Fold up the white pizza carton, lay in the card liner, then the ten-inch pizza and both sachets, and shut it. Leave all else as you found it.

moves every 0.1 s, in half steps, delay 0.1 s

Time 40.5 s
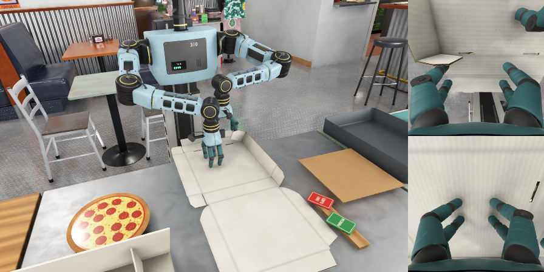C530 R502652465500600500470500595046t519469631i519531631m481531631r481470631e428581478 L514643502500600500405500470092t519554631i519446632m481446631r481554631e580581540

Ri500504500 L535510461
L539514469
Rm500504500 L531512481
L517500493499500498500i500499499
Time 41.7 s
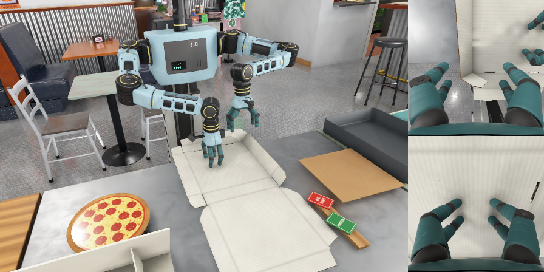C530 R502652465500600499470501595047t519468631i519531631m481531631r481469631e428581478 L537631492503599487405499470093t519554631i519445631m481446631r481554631e589573552

Ri500503502 L532508382483500493500
Rt500500501 L526510378481500493500
L525512380482500495500e464502447
L525512380481500493500
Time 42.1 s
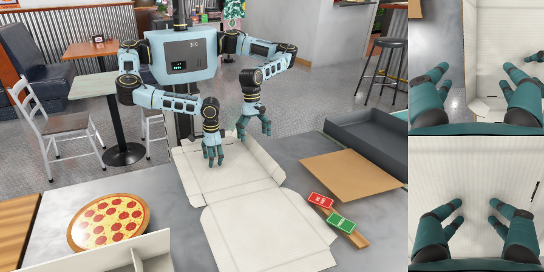C530 R502652465500600500470500595047t519468631i519531631m481531631r481469631e428581478 L544632473507597479404500470093t519554631i519445631m481446631r481554631e586574546

Ri500503501 L524512378481500493500
Rt499500500 L524512378479500494500
L522520380479500494500
L520530384479500494500
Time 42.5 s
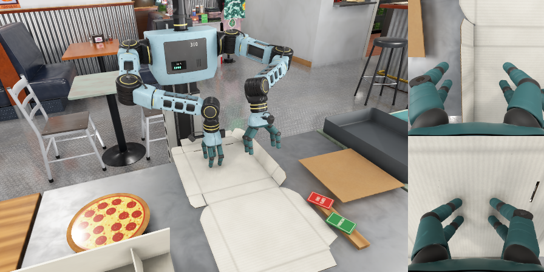C530 R502652465500600500470500595046t519469631i519531632m481531631r481468631e428581478 L549634452510595469405500470093t519554631i519445631m481446631r481554631e578575536

L517548392481500493500
L512562402481500493500
L506562422481500493500
Ri500503500r500497500 L504552446481500493500
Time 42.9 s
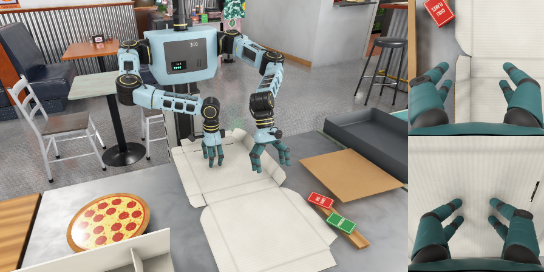C530 R502652465500600500470500595046t518469631i519531632m481531631r481468631e428581478 L552641432512591460405500470093t519554631i519445631m481446631r481554631e566578527

Rm500504500 L501532467
Rt500499500r500498500
Lm500502500
Rr500498501
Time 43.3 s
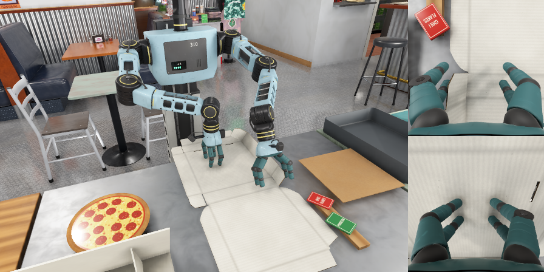C530 R502652465500600500470500595047t518469631i519532631m481531631r481468631e428581478 L553647425515587453405500470093t519554631i519445631m481444631r481554631e559582524

Rm500504501 Lm500503501
Ri500502501 L498502501498500501500m500503501
Rt501500500
hold
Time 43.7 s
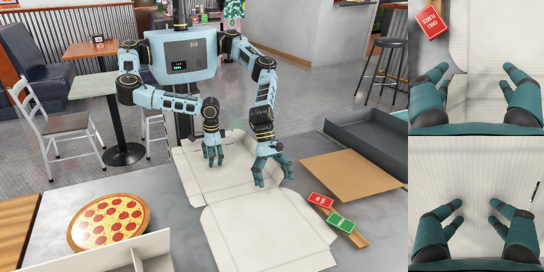C530 R502652465500600500470500595047t518469631i519532631m481531631r481468631e428581478 L553647425515587453405500470093t519554631i519445631m481445631r481554631e559582524

hold
Rr500499501 L485492492m500503501
L470484484
L457478484
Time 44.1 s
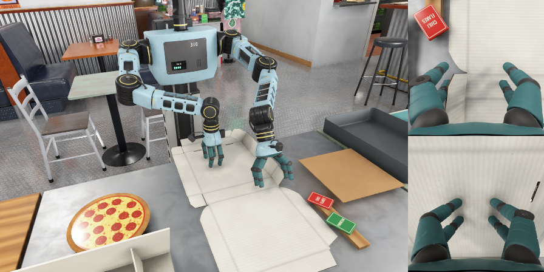C530 R502652465500600500470500595047t519469631i519532631m481531631r481468631e428581478 L552647425515587452405500470093t519554631i519445631m481445631r481554631e559582524

Rt500500501m500504502 L452478491m500503500
L452478503
L451480514
L456484525503502500500
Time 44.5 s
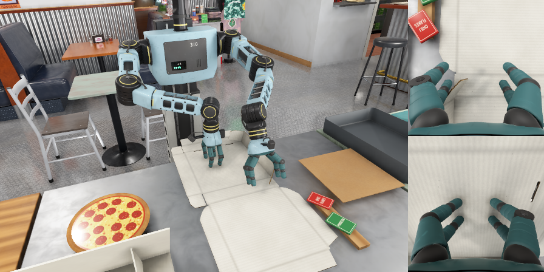C530 R502652465500600500470500595047t519469631i519532631m481531631r481468631e428581478 L545643423515587452405500470093t519554631i519445631m481446631r481554631e556580522

Ri500501501 L462488533508500503500
Rt499499500 L471494539518500505500m500501500
L479500543526500509500
L489506545530500510500
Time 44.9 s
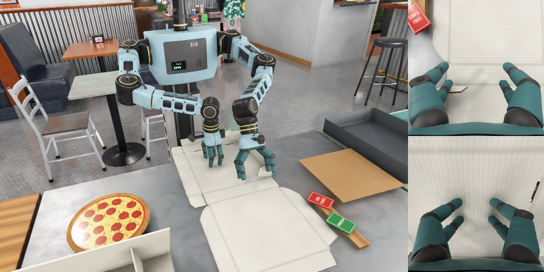C530 R502652465500600500470500595046t519469631i519532631m481531631r481468631e428581478 L538641428514589456404500471093t519554631i519445631m481447631r481554631e558579522

Rm500504501r500500501 L498510547533500511500m500500501
L510516545533500511500m500499500
L517518541532500509500
L522520534529500509500
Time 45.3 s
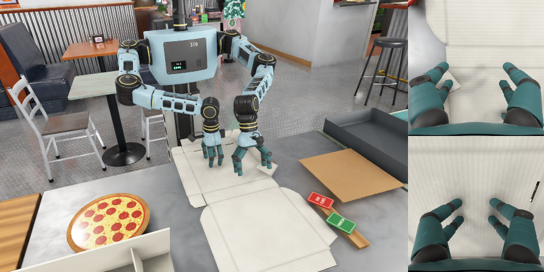C530 R502652465500600500470500595047t518469631i519531631m481531631r481468631e428581478 L537642436508596473404500471093t519554631i519445631m481447632r481554631e558578522

L524518527525500507500m500498500
L521516518
Rt500499501 L516512512
Rr500501500 L511506506m500498500
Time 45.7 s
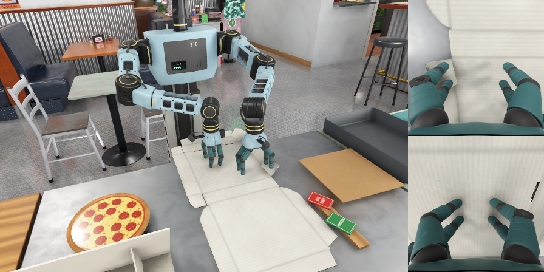C530 R502652465500600500470500595047t518469631i519532631m481531631r481468631e428581478 L540645442503599487404499471093t519554631i519445631m481447631r481554631e557579522

Rt501499500 L507500502t500499500i500502501m500499500r500499500
Rm500504500 L503482495i500501500m500499499r500500499
R497516503 L502460487i500501500r500500499
R497488503 L500446482t500496501i500507501m500505501r500494501
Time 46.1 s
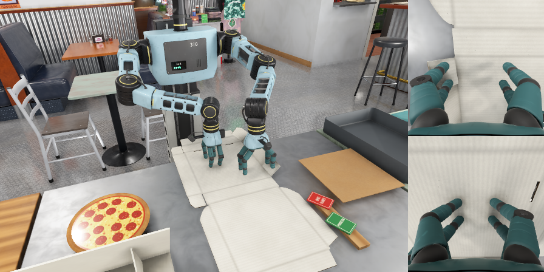C530 R502652465500600500470500595047t519469631i519532631m481531631r481468631e428581478 L542645442504599488404500471091t519554631i519446631m481447632r481553631e558579522

R495458504500498500500r500500501 L500440482500498500500t500492501i500513501m500512501r500488502
R483448507496486495500m500501500 L500436484501486502500t500490501i500516501m500515501r500484502
R468454515495472491500i500500499m500499500r500499500 L496434490501472502500t500494500i500509500m500509500r500491500
R455472518492462488500m500498500e435476490 L494436500501462502500t500505499i500492499m500493499r500507499
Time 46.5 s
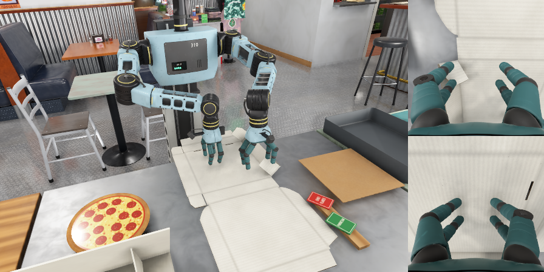C530 R501648465501600500468500595049t519468631i519533632m481534631r481468632e426579477 L542636438503599488405499468073t519546632i519457632m481456632r481544633e556574520

R452480518492458488500e429484495 L491442508501456502500t500506499i500490499
R452484518492456488500e428486500 L484460524503454503500i500491499r500509499
R455482518492456488500t499499500i500501500r500499500 L480476541503454503500t500501499i500497499m500497499r500503499
R453482520492456488500 L475492554501454504500
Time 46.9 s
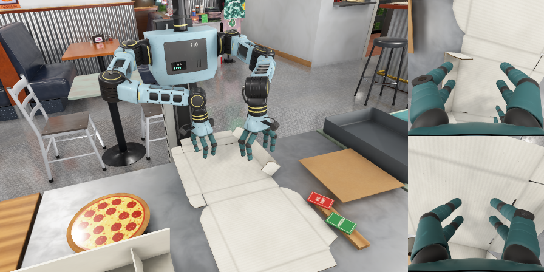C530 R493643468509600495447508584048t519468631i519532631m481533631r481468631e413575476 L541625439505599490416499446082t519550631i519451631m481451632r481549632e556570519

R453484520492458488500m500501500 L472502559501454504500i500501500
R453484520494458490500t500499500 L471508560504454505500t500499500m500501500r500499500
R454484517494458490500i500501500r500499500 L469510559504454505500t500498500
R454484517494456487500 L469510559504454505500i500501500m500501500r500499500
